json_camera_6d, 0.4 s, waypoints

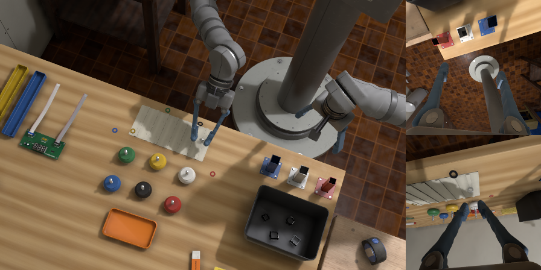R -4 8 1524, -28 86 43, 93 35 -9, 23. L 319 -12 1452, -4 35 94, -68 -70 23, 124. Camera 1492, 4 -35 -94
{"right": {"position": [-0.004, 0.008, 1.524], "rotation": [0.229, -0.377, 0.897, 0.932, 0.350, -0.091], "gripper": 0.023}, "left": {"position": [0.319, -0.012, 1.452], "rotation": [-0.733, 0.626, -0.266, -0.679, -0.698, 0.229], "gripper": 0.124}}

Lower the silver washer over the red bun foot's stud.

{"right": {"position": [-0.003, 0.011, 1.566], "rotation": [0.228, -0.375, 0.899, 0.933, 0.349, -0.091], "gripper": 0.023}, "left": {"position": [0.319, -0.012, 1.452], "rotation": [-0.733, 0.626, -0.266, -0.679, -0.698, 0.229], "gripper": 0.124}}
